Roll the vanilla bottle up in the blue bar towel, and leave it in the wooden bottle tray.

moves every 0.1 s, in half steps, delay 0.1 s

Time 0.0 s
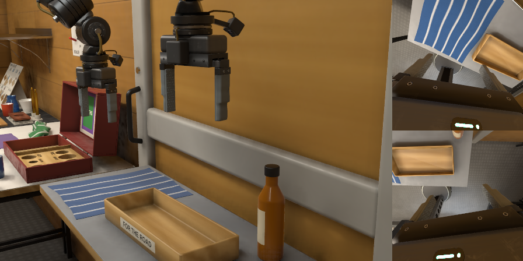C513 R499537445500600500571500430110e468453393 L437559547500600500571500430110e380454551

hold
B505500502
B517500507
B530500512
B535500514
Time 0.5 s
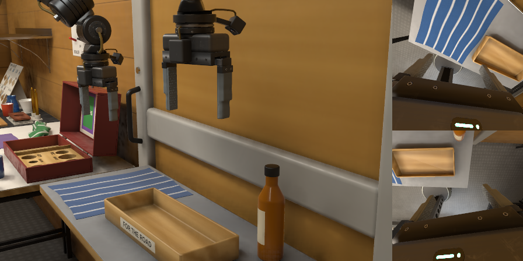C513 R501537449500600501572500431110e470453396 L438558550500600501572500431110e381454553

B528500511
hold
hold
L483488480
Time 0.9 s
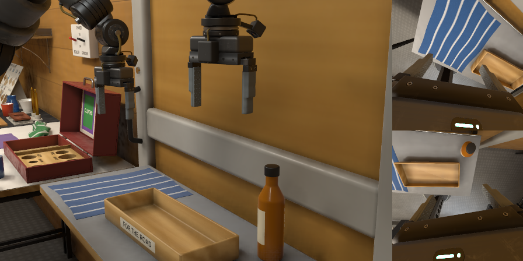C513 R511538464499600499574500432110e480453408 L446560563499600499574500433110e386454563

hold
hold
hold
hold
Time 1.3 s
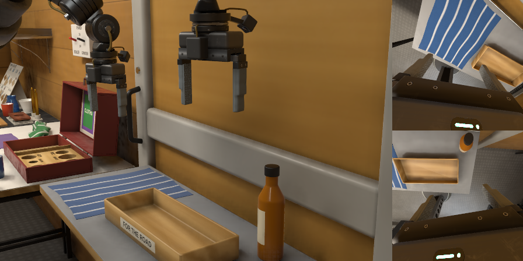C513 R507536458501600501574500432110e479453407 L442557558501600501574500432110e385454562

hold
hold
hold
R496498496502490496500e493494496 L485504508500488500494e496508522
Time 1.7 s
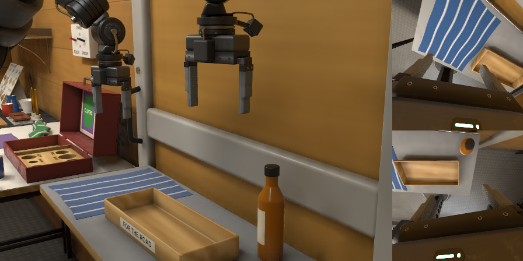C513 R509537461500600500574500432110e480453407 L444559560500600500574500432110e386454562

R504504500505478494500e486490488 L480520530500476500484e490518547
R510508503509464491500 L471534550500462500500e483530570
R509508500511454487500 L462540559500454500477e475532577
R506508496512448486500 L448544564500444500500
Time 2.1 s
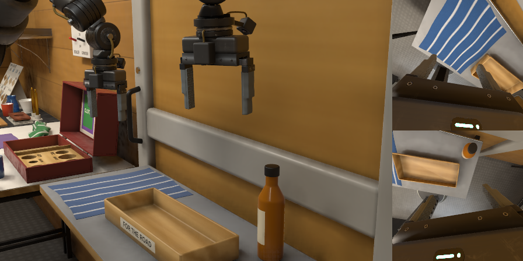C513 R510538460504600505585499447110e478452404 L439563567500600500585500448088e384458570

R506506492512446484497 L441548569500438500486e462542586
R506508492511446483500 L440552575500432500500e454556598
R509512495509446482497 L442554581500432500486e448566597
R511514496506446479500 L442554581500434500500e445568589
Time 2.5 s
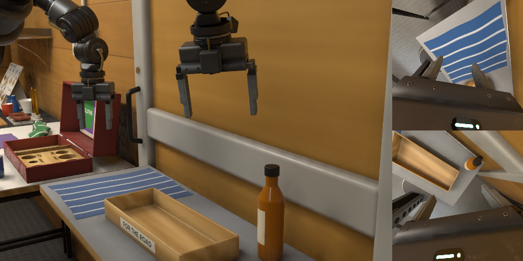C513 R511540458512598516598491482105e476458394 L427573581500600500600500491060e376467588

R510516494507446477500 L441554578500436500489e444568577
R508514493507448477500 L447546567500440500500e447554561
R507514490505448476500 L454540557500448500496
R508514493504448473500 L467530544501460498500
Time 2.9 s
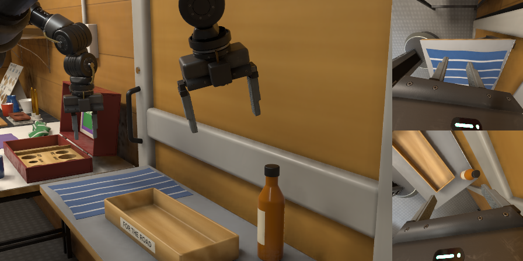C513 R513543458519594527595476519105e475469384 L416584597500600499594500535038e365480604

R508518493503450472497e483540463 L478522531503472499500
R509518495502452470500 L488510516500486500500
R508518493500452469500
R508518493500452469500 L500500500500500500500
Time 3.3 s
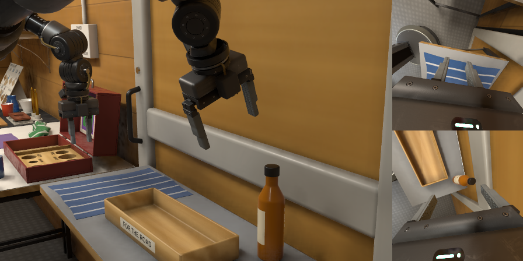C513 R515547456526589537576457549102e472477376 L412588602501600500586500550038e359484609

R507520490500452469500
R508522493499452466500
R508522493496456462500
R508522493497456461500
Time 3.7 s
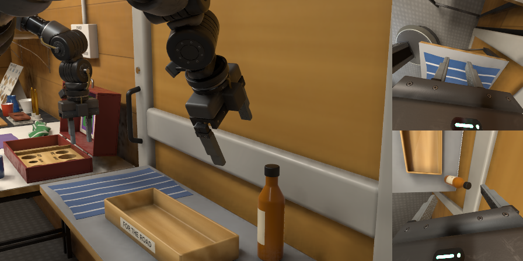C513 R516550455531583546548445568102e466479370 L412588602501600500586499550038e359485609

R508522493497456461497
R508524493495458460500
R508526493495458460500
R506526492494460459500
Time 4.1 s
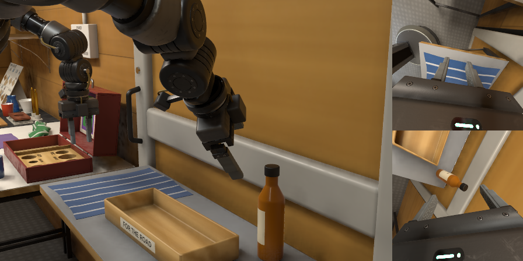C513 R518555454538575554508439579099e461480366 L412588602501600500587499550038e360485609

R509526491493464456500
R508530493491464455500
R508532493491464455497
R506534492492464454500
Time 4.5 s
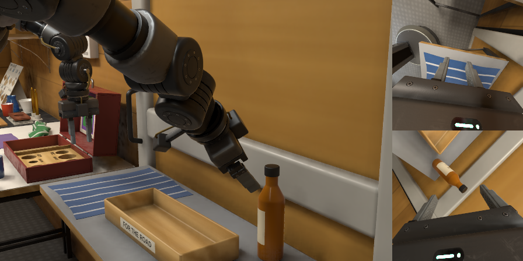C513 R520562452544564563464448578096e459483364 L412588602501600500587499550038e360485609

R508534493492468454500
R508532493490470453500
R508530493489472450500
R505528494488472452500
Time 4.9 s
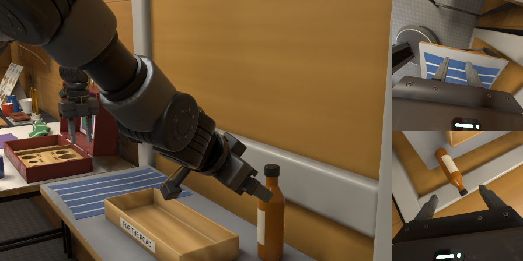C513 R522569450548553570434471569096e461488364 L412588602501600500587499550038e360484609

R505526494489474454497
R504522496491480464500
R504516497495488475500
R501508498497494487500
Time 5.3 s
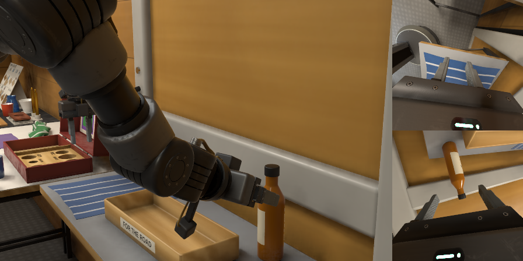C513 R523574449551544574418497557093e465493366 L412588602501600500587499550038e360484609

hold
hold
R499500502500500500500
hold
hold
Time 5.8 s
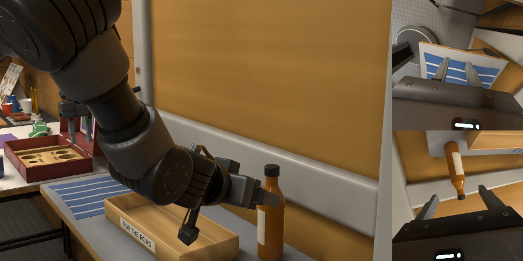C513 R523574449551542575417500556093e466494367 L412588602501600500587499550038e360484609

hold
hold
hold
R499498502
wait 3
R513516520500500500497
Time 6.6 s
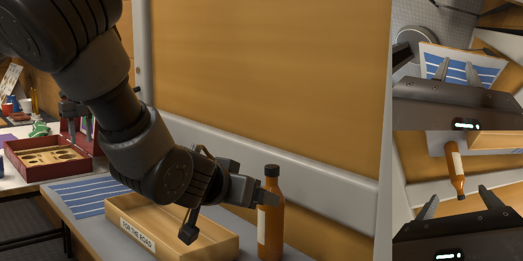C513 R523574449551542575417500556093e466494367 L412588602501600500587499550038e360485609

R526536542500500500493
R538550559
R542554563500500500492
R541548562
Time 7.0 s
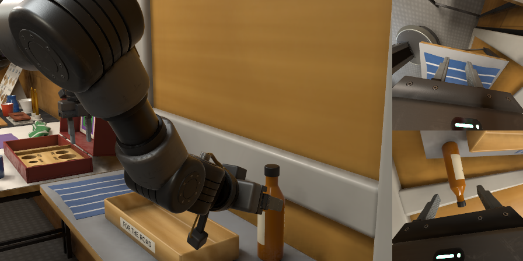C513 R527580456551542575417500556086e473501372 L412588602501600500587499550038e360484609

R535540555500500500494
R532532549
R527526540
R517516524
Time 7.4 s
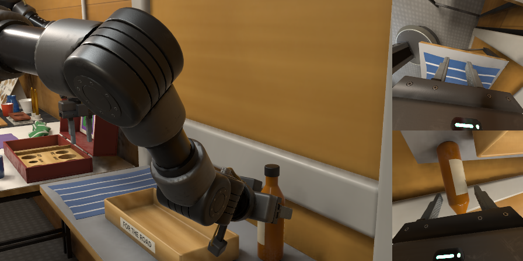C513 R535589468550542576417500556075e481512381 L412588602501600500587499550038e360484609

R507506508
hold
R498498499500500500460
R498498499500500500460
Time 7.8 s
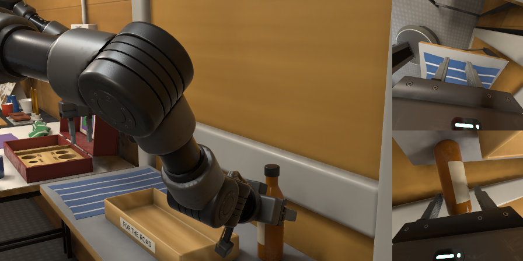C513 R538592471550542575417500556075e483514383 L412588602501600500587499550038e360484609

R500500500500500500460
hold
hold
hold
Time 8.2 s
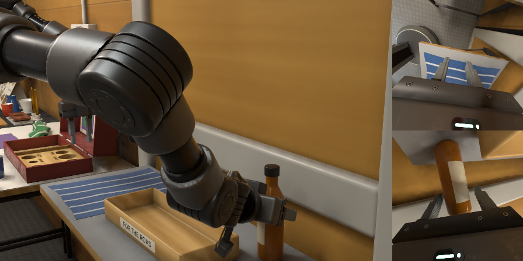C513 R538592471550542575417500556075e483514383 L412588602501600500587499550038e360485609

R500500500500500500460
R499500502500500500460
R499500502498500499490
R499500502498500499490
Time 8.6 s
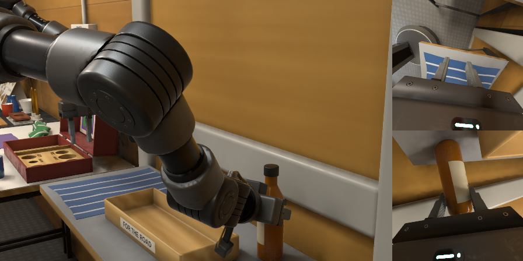C513 R538592471550542575417500556051e483514383 L412588602501600500587499550038e360484609

R500500500500500500490
hold
hold
hold
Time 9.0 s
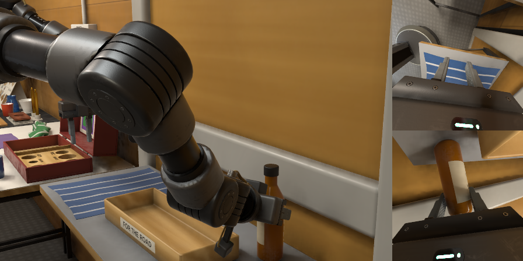C513 R538592471550542575417500556051e483514383 L412588602501600500587499550038e360485609

hold
R493470496
R484440492
R459420480
R432422471502500501500 L496498500
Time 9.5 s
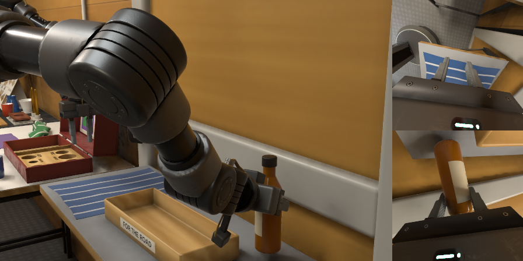C513 R536587471550543575417500556051e481511380 L412588602501600500587500550038e360485609

R418440486504504511500e457454456
R420460516507508526500e470478474
R430480552509512540500
R438492576509514549500
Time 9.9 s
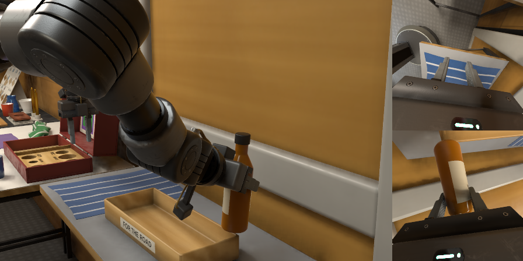C513 R522575468549546574419492558051e473502372 L412587602501600500587499550038e359484609

R439498588509518554500
R436500589509520554500
R437500587507522553500
R437502587506522552500
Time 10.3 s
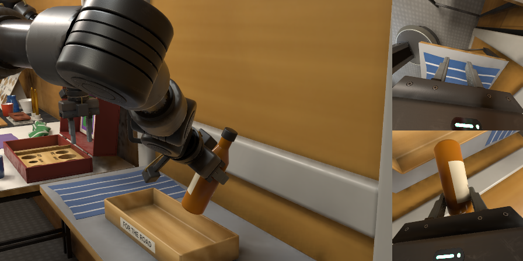C513 R507575487538559571439458567051e479506377 L412588602501600500587499550038e359484609

R439506588503524553500
R440512586501526552500
R439514588501528552500e560534614
R438516585499528551500e552524624
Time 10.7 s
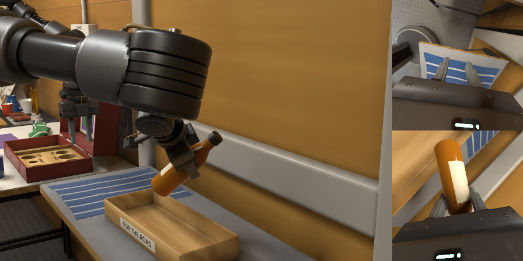C513 R495577505526570567470440574051e490515394 L412588602501600500587499550038e359484609

R436516584498530550500e546518632
R436520584496530549500e535514636
R438524585494532548500e526512638
R438526585492534547500e516510635
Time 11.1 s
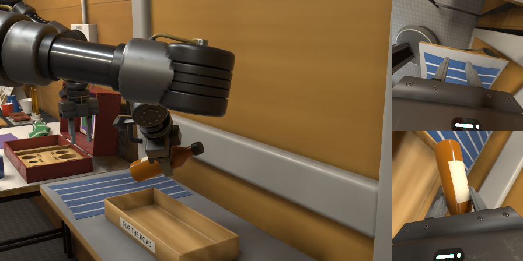C513 R484581520515577562503437578051e500519421 L412588602501600500587499550038e359484609

R439526583490534547500e506510628
R439528583489534546500
R437532583487536545500
R436534584485536544500
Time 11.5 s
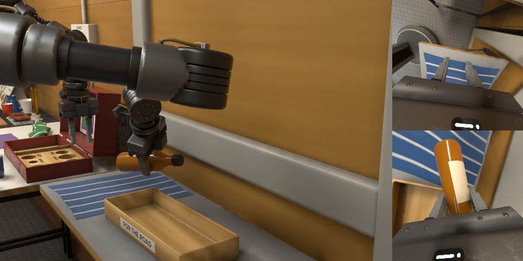C513 R470588540501585553546453576051e502522448 L412588602501600500587499550038e359485609

R437536583484536541500
R439540583483536539500
R440540580481536538500
R445536575483534534500
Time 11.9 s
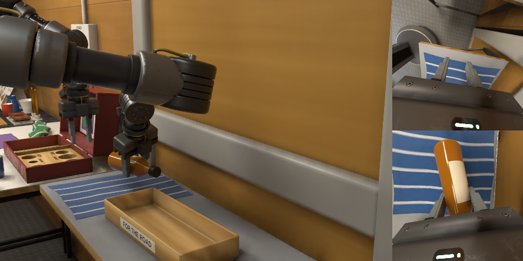C513 R457597557488589543574479564051e495528472 L412588602501600500587499550038e359485609

R455528560487528527500
R469518540491520518500e471514546
R484508519496510509500e487502522
R496500504500504504500
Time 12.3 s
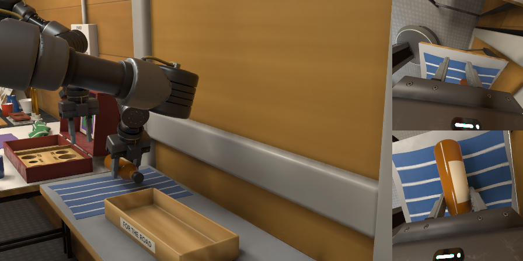C513 R448603569480591537586499550051e487533487 L412588602501600500587499550038e359484609

hold
hold
hold
hold
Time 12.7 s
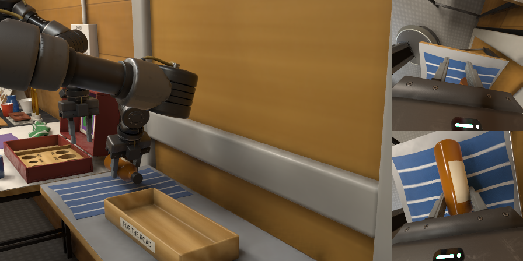C513 R448603569479590537587500550051e487533488 L412588602501600500587499550038e359485609

R499518497
R503538495
R503544495
R503530499
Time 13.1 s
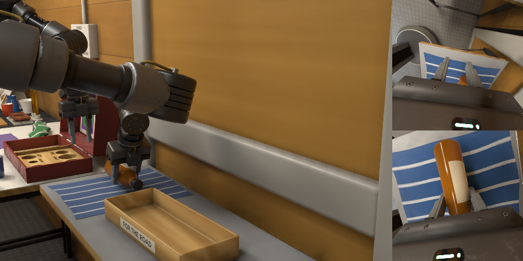C513 R448607568479591537587500550051e486535487 L412588602501600500587499550038e359485609

R498514499
R498502499
hold
hold
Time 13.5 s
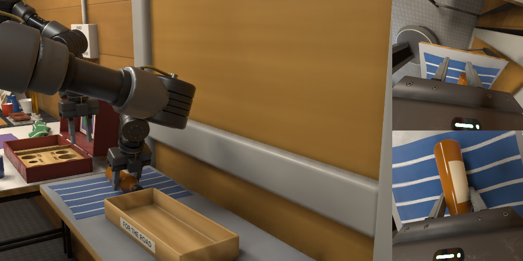C513 R449612568479590537587499550051e485538487 L412588602501600500587499550038e359485609

R498500499500500500517
hold
hold
hold
R500496500
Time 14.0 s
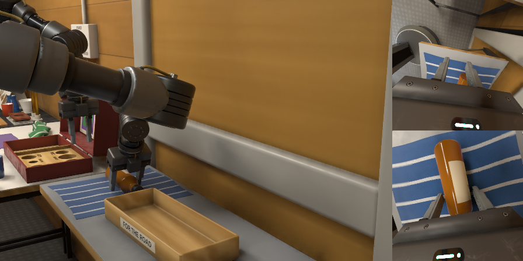C513 R449612568479591537587499550067e485538487 L412588602501600500587499550038e359485609

R500470500
R498440495498500499495 L500500496
R488424474493500496500 L496510476
R475432447484500492488e512440512 L494522450
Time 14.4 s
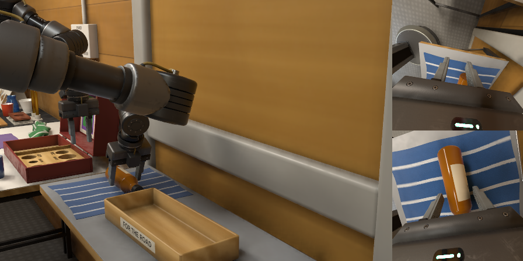C513 R449608568479590537587499550068e486535487 L412588602501600500587499550038e359485609

R459456421476500486500e505426525 L492534422
R449486401470500483491e493418541 L490542408
R443510394467500481500e480420555 L487548400
R441522395466500483492e465422567 L488548398
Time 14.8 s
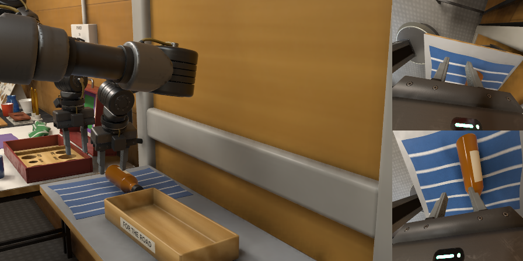C513 R442596557486595526587499550049e487521491 L411593591501600500587499550038e364489608

R439536403470500485500e450442574 L490546403
R443548416474500485500e440462575 L489548414
R460558445482500491500e451502554 L494552444
R479560474e475532523 L497554474
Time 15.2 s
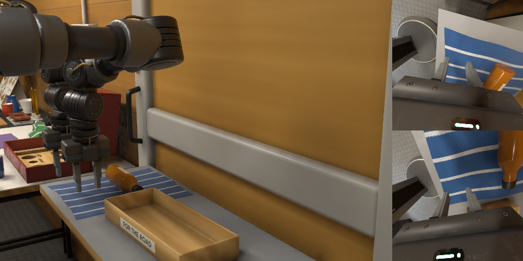C513 R429603534499600504587499550039e478509505 L408604569501600500587499550038e373497602

R493550492e488538507 L501546494
R499536497 L501534498
R501518498 L500516500
hold
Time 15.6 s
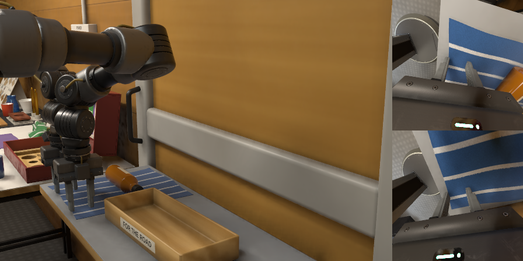C513 R427613531500600500587500550039e475515508 L408614565501600500587500550038e376505600

hold
hold
R503500504500500500490 L503502504500500500490
R504500504500500500490 L504502504500500500481
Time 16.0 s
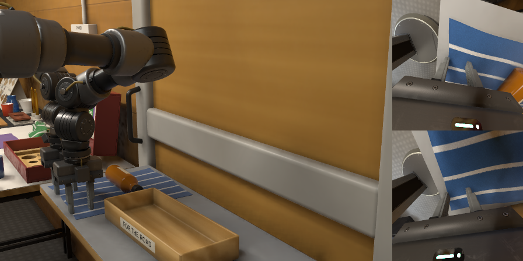C513 R426614531500600500587500550038e475516508 L408614565501600500587499550038e376506600

R504500504500500500490 L507502504
R507500504 L507502504500500500490
R507500504 L507502504500500500490
R507500504 L506500505500500500490
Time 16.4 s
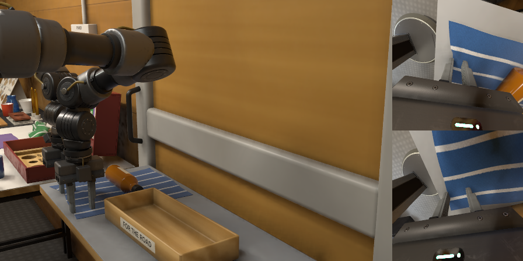C513 R427614531500600500587500550039e475516508 L409614566501600500587500550020e376506600

R505500503501498498471 L506500505500500500490
R505500503 L504502504500500500495
R504500502500500500500 L504502502500500500495
L502502501501500498495
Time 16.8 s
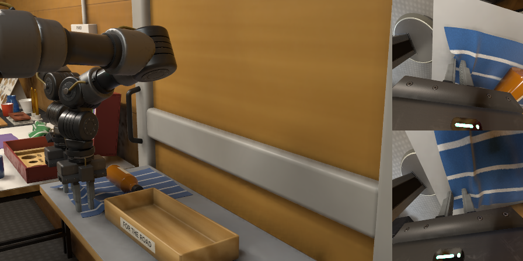C513 R429614532501600501586499550014e476515507 L410614566500600500586500550010e376506600

hold
L500502500500500500500
hold
hold
L500502500500500500490
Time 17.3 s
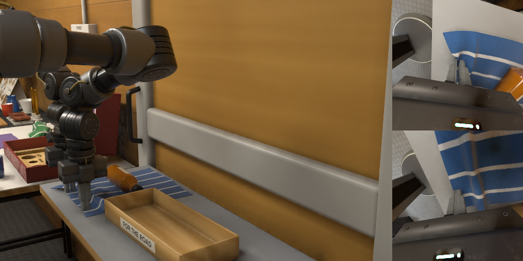C513 R429614532500600500587500550000e476515507 L410614566501600500587499550006e376506600

hold
hold
hold
R500492500500500500520
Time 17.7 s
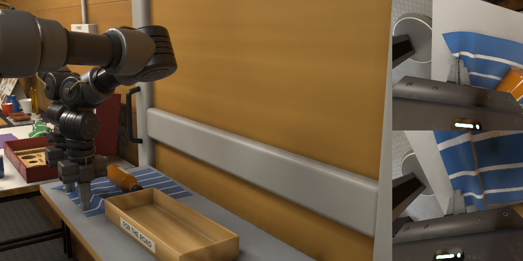C513 R429614532500600500587500550000e476515507 L410614566501600500587499550002e376506600

R500482500500500500538
R501480503
R504484502
R511496505
